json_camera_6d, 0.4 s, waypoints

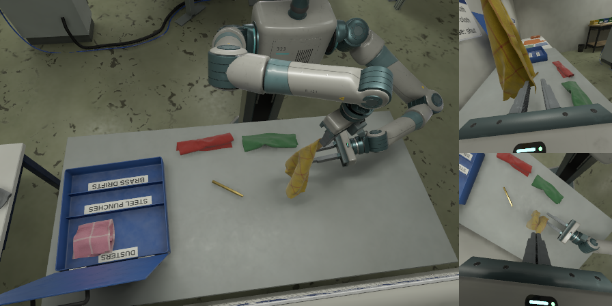R 284 -36 830, -7 39 92, 84 -47 27, 2. L 301 15 1095, -95 23 19, -12 -89 45, 30. Base. Camera 2045, 4 -45 -89
{"right": {"position": [0.284, -0.036, 0.830], "rotation": [-0.532, -0.793, 0.296, 0.844, -0.465, 0.267], "gripper": 0.002}, "left": {"position": [0.301, 0.015, 1.095], "rotation": [-0.271, -0.404, -0.874, -0.122, -0.886, 0.447], "gripper": 0.030}, "base": [0.000, 0.000, 0.000]}

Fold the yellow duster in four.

{"right": {"position": [0.284, -0.035, 0.830], "rotation": [-0.533, -0.793, 0.296, 0.843, -0.467, 0.268], "gripper": 0.000}, "left": {"position": [0.302, 0.016, 1.095], "rotation": [-0.273, -0.404, -0.873, -0.122, -0.886, 0.448], "gripper": 0.009}, "base": [0.000, 0.000, 0.000]}
